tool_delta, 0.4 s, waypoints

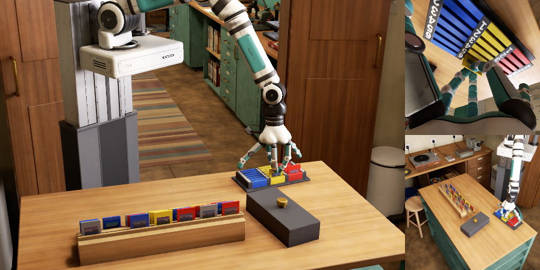R 244 798 1673, 6 99 -13, 99 -5 9, 149, tips 0 -119 127, 7 -2 144, 69 95 129, -6 10 147, -9 -3 146. Base. Camera 858, 0 38 93, 100 0 0

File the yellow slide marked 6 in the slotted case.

R500500500501500501503t500501501i505498500m500500500r497503500l495498500 B500500500
